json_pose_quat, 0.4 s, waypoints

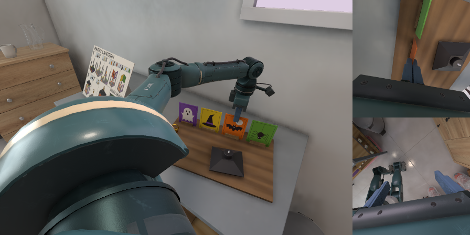R 270 -353 1143, 0 0 -100, 0 -100 0, 110. L 531 466 909, -1 1 -100, -77 -63 0, 1. Base. Head 64 37. Camera 68 78 1329, 35 72 -60, 90 -44 0
{"right": {"position": [0.270, -0.353, 1.143], "rotation": [0.002, -1.000, 0.000, 0.001], "gripper": 0.110}, "left": {"position": [0.531, 0.466, 0.909], "rotation": [0.001, -0.903, 0.429, 0.007], "gripper": 0.001}, "base": [0.000, 0.000, 0.000], "head": [1.111, 0.644]}

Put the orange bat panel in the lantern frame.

{"left": {"position": [0.522, 0.473, 1.050], "gripper": 0.000}, "head": [1.110, 0.644]}
